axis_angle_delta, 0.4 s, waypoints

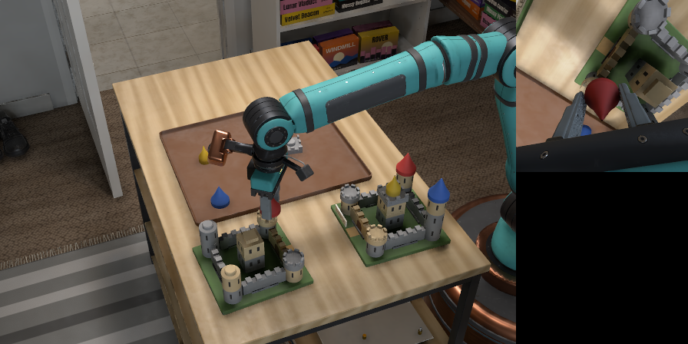R 817 49 123, 0 0 -100, 57 82 0, 45. Camera 1100 1084 1165, -18 -73 -66, -96 27 -4

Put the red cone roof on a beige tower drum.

position: 8.8 9.0 2.0; rotation: 0.19 -0.05 0.98 0.7; gripper: 3.4
